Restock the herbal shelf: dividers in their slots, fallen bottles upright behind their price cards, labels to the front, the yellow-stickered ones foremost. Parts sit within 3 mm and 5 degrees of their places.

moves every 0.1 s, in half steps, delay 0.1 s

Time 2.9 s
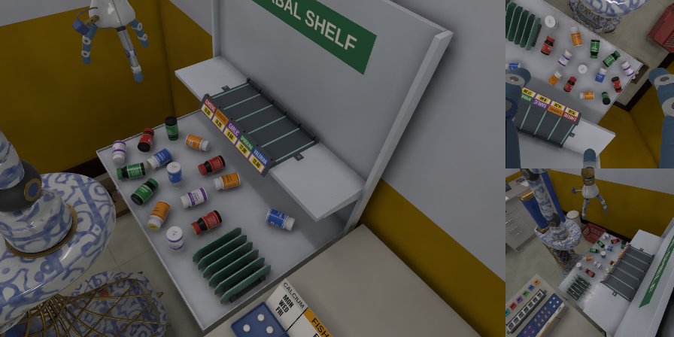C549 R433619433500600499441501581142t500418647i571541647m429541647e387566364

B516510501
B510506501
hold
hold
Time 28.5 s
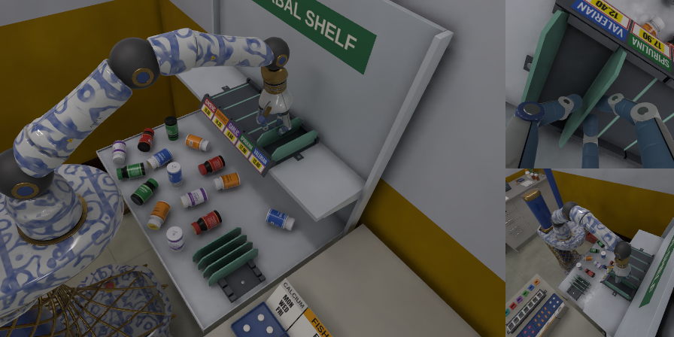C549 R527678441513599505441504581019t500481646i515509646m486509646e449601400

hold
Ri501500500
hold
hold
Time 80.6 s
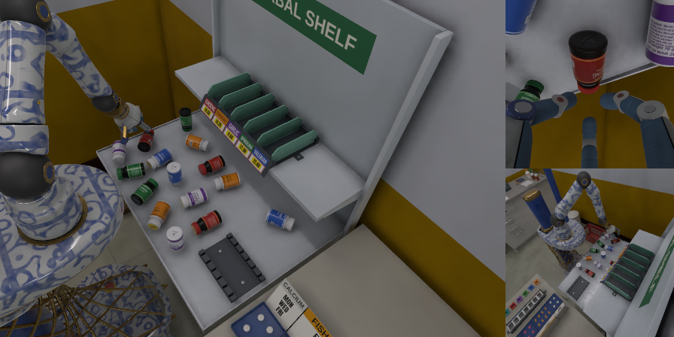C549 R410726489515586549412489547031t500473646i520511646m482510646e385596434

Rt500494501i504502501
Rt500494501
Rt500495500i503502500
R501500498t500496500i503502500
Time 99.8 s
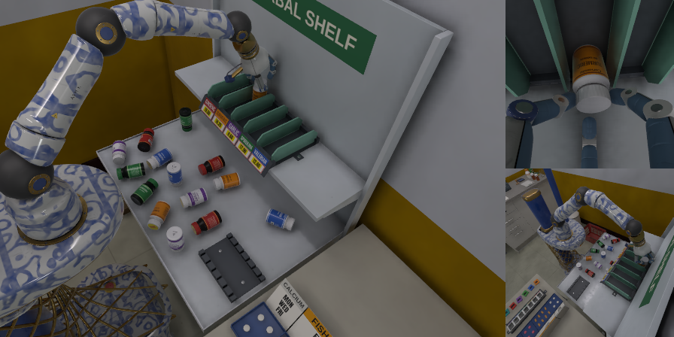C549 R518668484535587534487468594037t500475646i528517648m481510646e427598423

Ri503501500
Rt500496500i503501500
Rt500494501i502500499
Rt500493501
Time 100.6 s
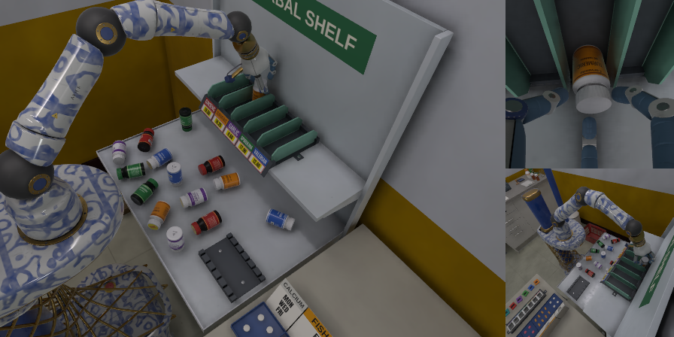C549 R518668484535587534487468594048t500463646i533518647m481510646e427598423

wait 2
R495490496
R486482491500502500500
R469480485499506502500
R451484478499512502500e444462496
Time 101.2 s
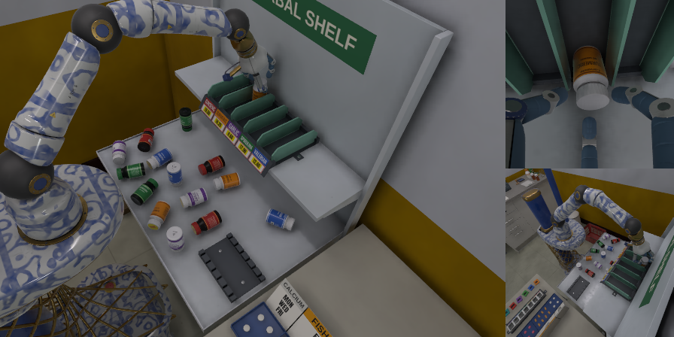C549 R516666483535587534488468594048t500463646i533519646m481510646e426596422

R425494472497520500500
R403506467496528502500
R393514464496534502500
R390522464496536502500
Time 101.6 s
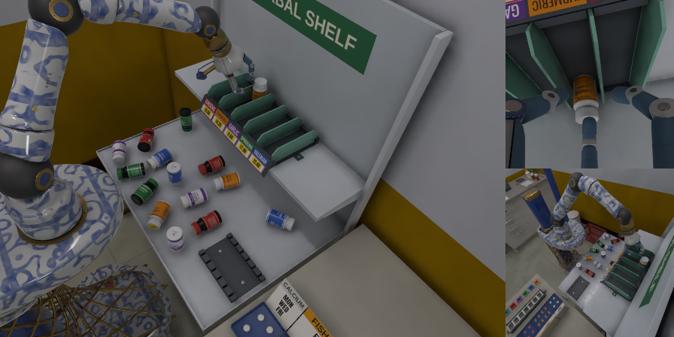C549 R498665476540588526505469595048t500463646i533519646m481510646e409586420

R389530468495538503500e394490506
R389534474495540503500e394506516
R391540478495544503500e397518522
R394546481496546505500e402532525
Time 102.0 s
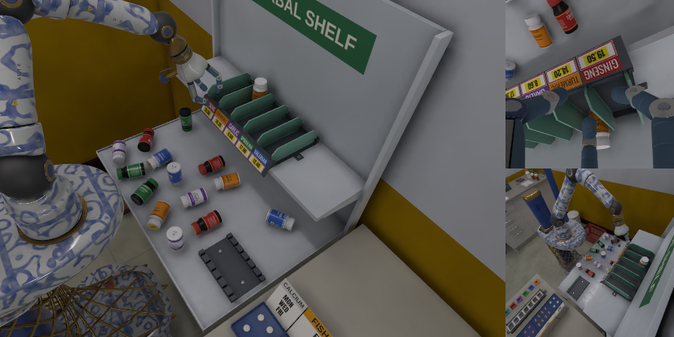C549 R474672470544589513532471590048t500463646i533519646m481510646e387583420

R396552485496546505500
R398554489496546505500
R401558491496548505500
R403560493496548505500
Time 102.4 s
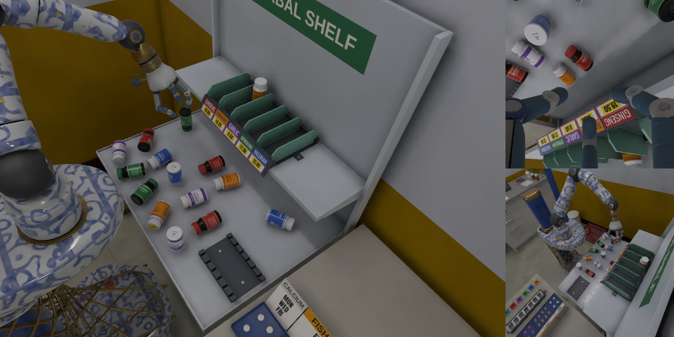C549 R451683466543590496563474573048t500463646i533519646m481510646e366591426

R404562494498546506500
R404562494498546506500
R405562492499548504500e447558514
R404564494501548506500e453556510
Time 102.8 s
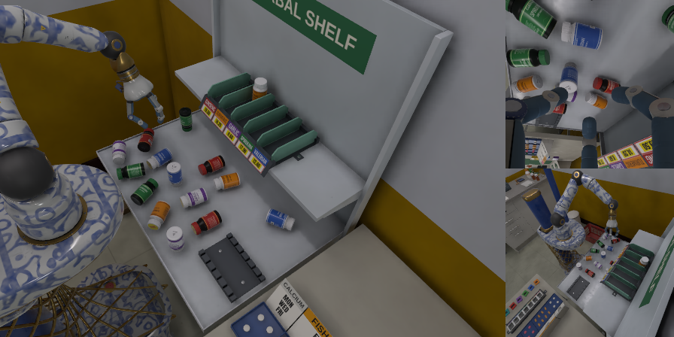C549 R430697465536591480585476547048t500463646i533519646m481510646e352603430

R406564498501550506500
R409564501502552507500
R414566507502552507500
R419566511502552507500
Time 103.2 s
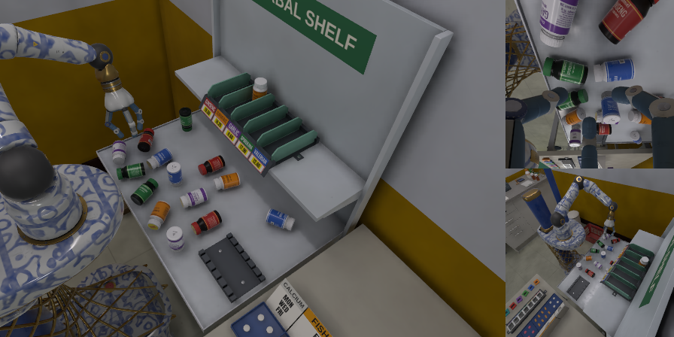C549 R409711465524592470597478510048t500463646i533519646m481510646e343615432

R430560515503548505500
R443550516503540505500e496540515
R461536512503530505500e500526510
R480522509503518503500
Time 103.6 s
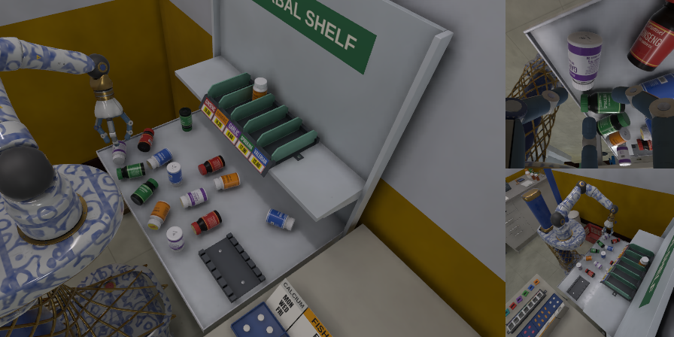C549 R394724468510593465596481477048t500463646i533519646m481510646e341625436

R491508505502508501500
hold
hold
R503500500
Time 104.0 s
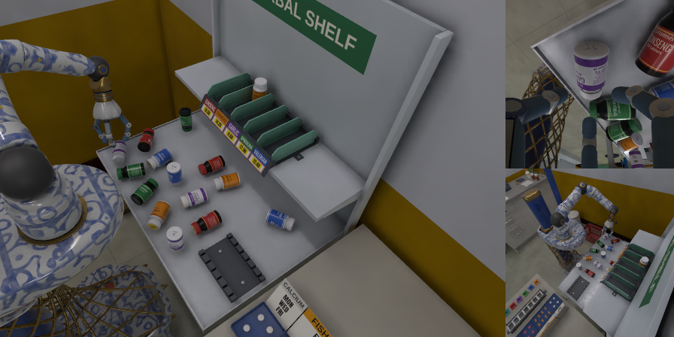C549 R392726469508594466594482472048t500463646i533519646m481510646e341627436

hold
hold
R502504491
R505512481
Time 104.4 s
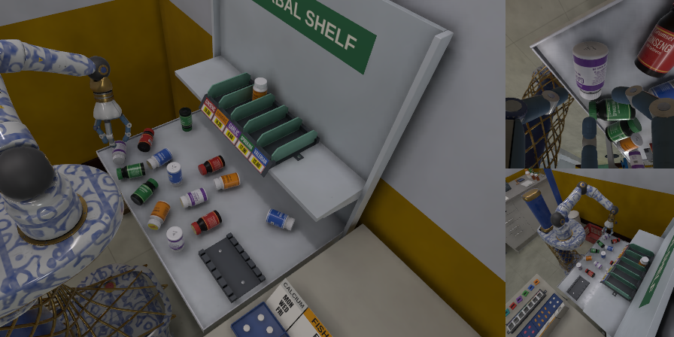C549 R392726468508594466594482472048t500463646i533519646m481510646e341627437

R508522468
R510532459
R511540465
R508544478e498522506
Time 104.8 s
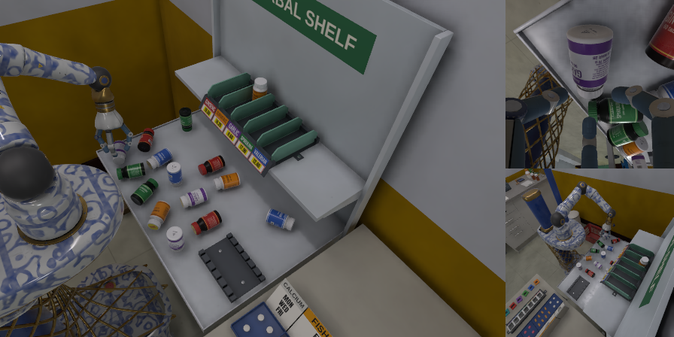C549 R394732461508594466594482472048t500463646i533519646m481510646e340627436

R503536490e498524506
R500526497502500501500e499516504
R500514500
R500504500
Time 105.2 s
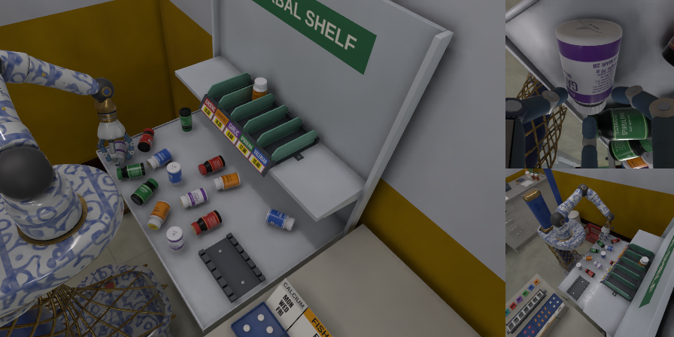C549 R395739459507594466594482472048t500463646i533519646m481510646e340632438

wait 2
Rt500502501i498499501
hold
Rt500503501
Rt500504500i497499500
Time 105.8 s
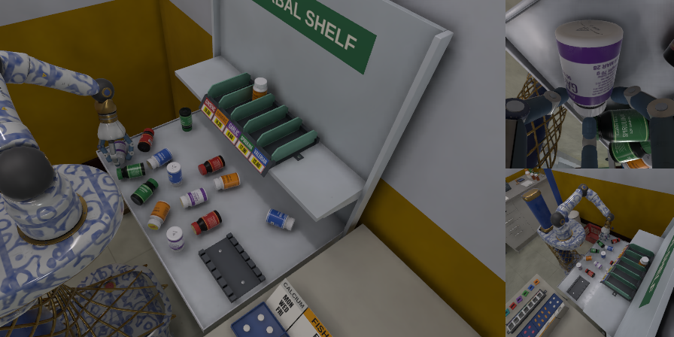C549 R394739459507594466594483472046t500464647i531518647m481510646e340632438

Rt500505500i497498500
Rt500505500i497498500
Rt500505499i497498499
Rt500504499i497498499
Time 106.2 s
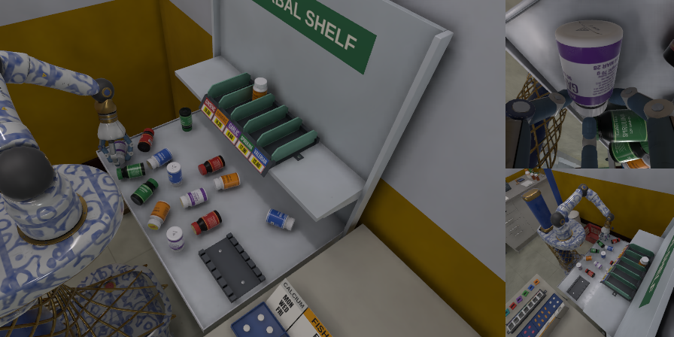C549 R394739459507594466594483472040t500470647i528516647m481510646e340632438

Rt500504499i497498499
Rt500505499
Rt500505499i498498500
Rt500505499
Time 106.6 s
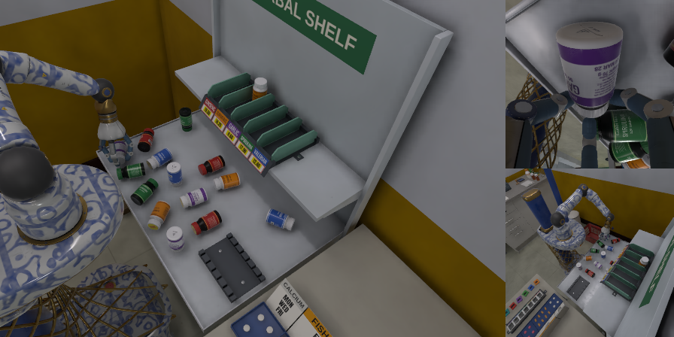C549 R394739459507594466594483472037t500473647i527516647m481510646e340632438

R500496500
R500486500i498496499
R502470501500498500500
R512446505498494499500
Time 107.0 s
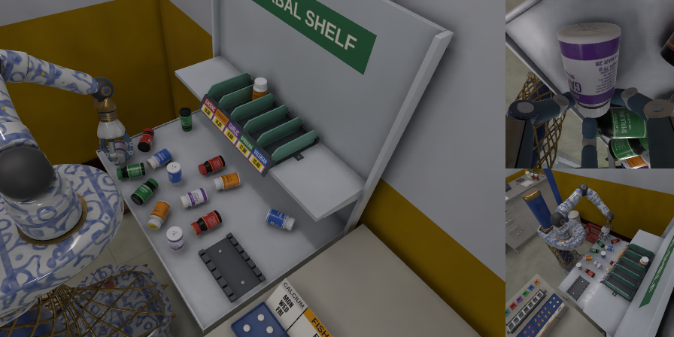C549 R395737459507594466594483472037t500475647i529517648m481510646e340631437

R525422507497490497500
R545406511494486498500e514458493
R563398515493480496500e520464498
R574400514493478496500e527464502
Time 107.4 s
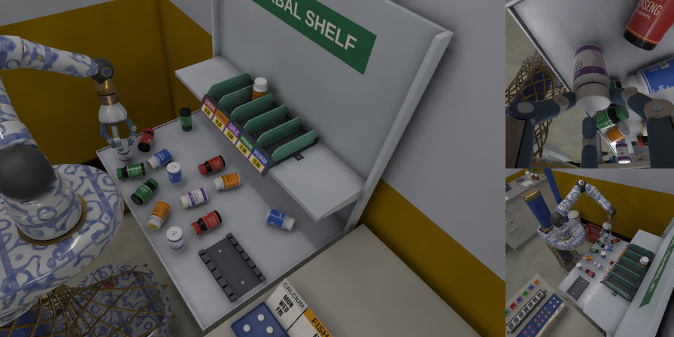C549 R402719461512593465596481481037t500475647i529517648m481510646e342622435

R579404511493478496500
R587408507492478494500
R593412504492478494500
R595416500492480494500
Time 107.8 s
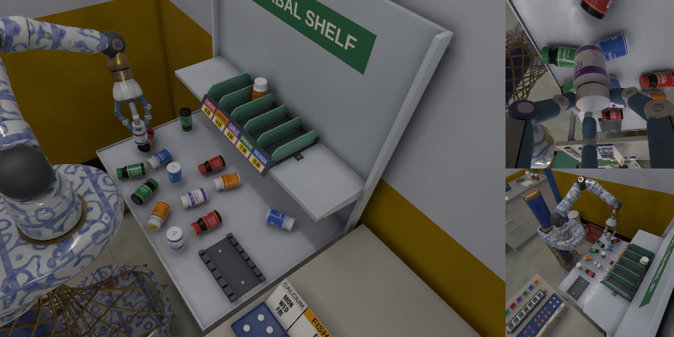C549 R420698463521591463597477499038t500475647i529517648m481510646e349614436

R597420499494480492500e541478507
R598420497495480493500e542482509
R599420496495480493500
R599422496495482493500
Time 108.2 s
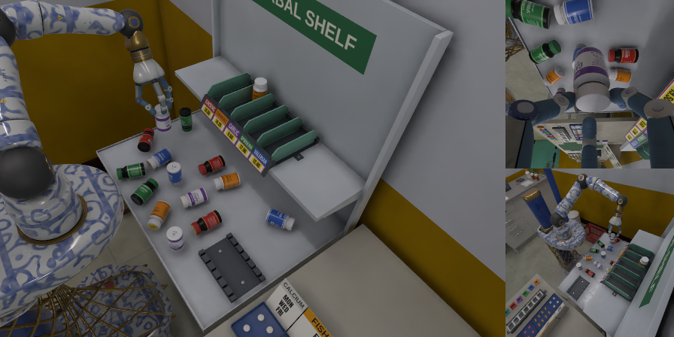C549 R442679462530588463595474515038t500475647i529517648m481510646e359608437

R596422496495482493500
R596422496496482492500
R599420496496482492500
R599426496496480492500
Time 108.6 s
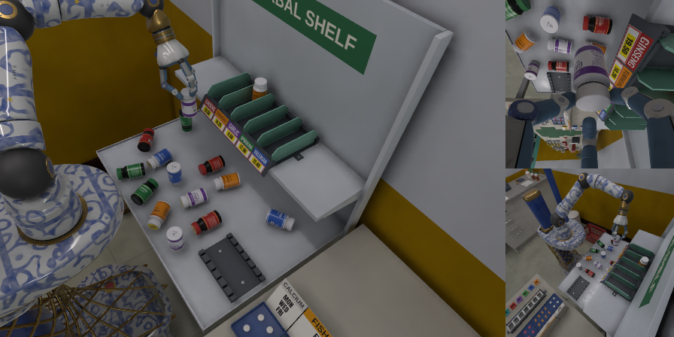C549 R464662461538585464591471528038t500475647i529517648m481510646e372602438

R601432497496478492500
R608440498496478492500e566498502
R615454498498478490500
R619480499496476489500
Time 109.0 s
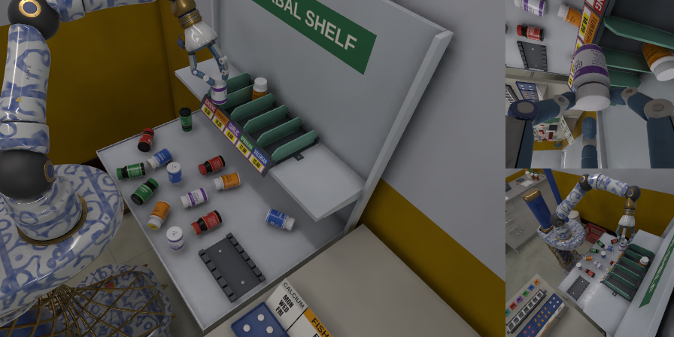C549 R488647460548582468584468544038t500475647i529517648m481510646e387600437

R615500501498476490500
R603516507499480492500
R582526510501484493500
R554524513
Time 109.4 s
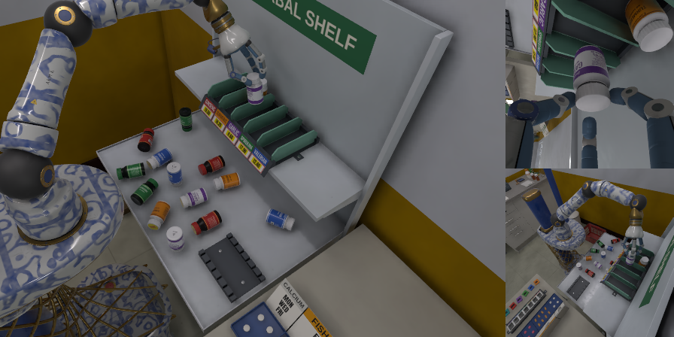C549 R512648460557578474574464557038t500475647i529517648m481510646e404603437

R530518514
R512512510501498498500
hold
hold
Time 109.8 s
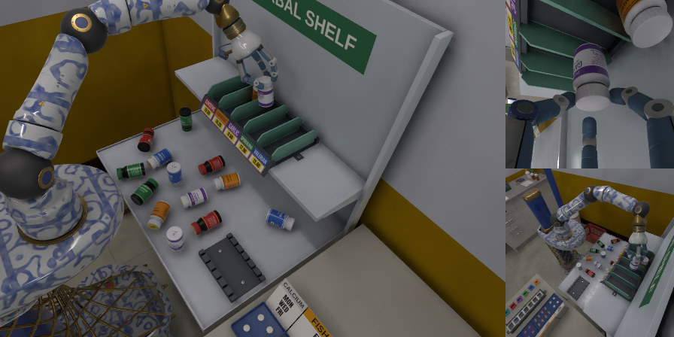C549 R519651463559577476572463559038t500475647i529517648m481510646e411607438

hold
R506502508500504503500
R513508513502506507500
R519520515505506509500
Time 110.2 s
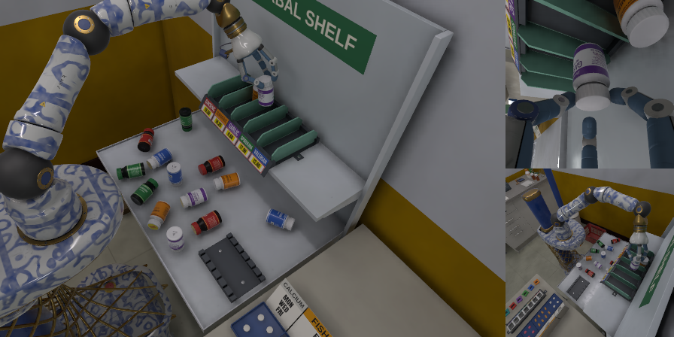C549 R519652464557578475574464557038t500475647i529516648m481510646e412608438

R517524511507504511500
R506530499508496506500
R493532486510488500500
R487530487508488499500
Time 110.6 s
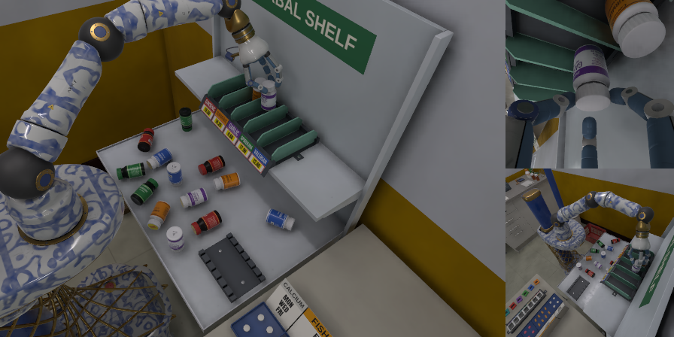C549 R522658465553582480575465556038t500475647i529517648m481510646e419611437

R498526493506494502500
R521518509502502510500
R535514521499508514500
R535518521498510512500
